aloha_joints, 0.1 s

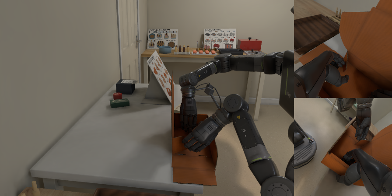R joints 85 45 -91 98 -73 58 131, 450 -119 819, 0 -5 -100, -7 100 -5, 47, tips 15 16 124, 21 76 126, 4 78 125, -12 78 121, -27 81 110. L joints 37 20 -47 127 4 -106 124, 463 61 861, 43 -54 -72, -56 -78 26, 37, tips 14 -21 124, 21 -74 126, 4 -73 125, -13 -73 122, -28 -75 109. Torso joints 232. Base. Camera 500 881 1330, 15 -93 -35, -99 -15 -1
[0.651, 0.353, -0.825, 2.222, 0.066, -1.857, 2.164, 0.39, 0.014, -0.021, 0.124, 0.021, -0.074, 0.126, 0.004, -0.073, 0.125, -0.013, -0.073, 0.122, -0.028, -0.075, 0.109, 1.475, 0.787, -1.584, 1.710, -1.282, 1.015, 2.278, 0.49, 0.015, 0.016, 0.124, 0.021, 0.076, 0.126, 0.004, 0.078, 0.125, -0.012, 0.078, 0.121, -0.027, 0.081, 0.110, 0.232, 0.000, 0.000, 0.000]

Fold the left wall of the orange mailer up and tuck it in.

[0.704, 0.288, -0.848, 2.131, 0.064, -1.850, 2.166, 0.37, 0.015, -0.022, 0.124, 0.022, -0.071, 0.125, 0.004, -0.072, 0.125, -0.013, -0.073, 0.122, -0.027, -0.075, 0.109, 1.469, 0.778, -1.601, 1.707, -1.307, 1.009, 2.289, 0.56, 0.015, 0.015, 0.124, 0.020, 0.087, 0.126, 0.003, 0.081, 0.126, -0.012, 0.078, 0.121, -0.027, 0.080, 0.109, 0.232, 0.000, 0.000, 0.000]
